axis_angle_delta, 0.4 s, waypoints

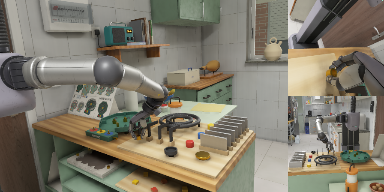R 394 -319 45, 0 0 -100, -52 86 0, 13, tips 13 27 104, 21 52 105, 5 53 105, -9 34 51. Base. Camera -231 -916 390, 74 65 -20, 65 -76 -8

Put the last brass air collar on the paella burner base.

position: 3.0 8.6 5.5; rotation: -0.38 0.92 -0.03 0.1; gripper: 0.0; thumb: 0.0 1.0 -0.3; index: -0.2 -0.6 -0.2; middle: 0.0 -0.6 -0.2; ring: 0.0 0.1 -0.3
base: 0.0 0.0 0.0
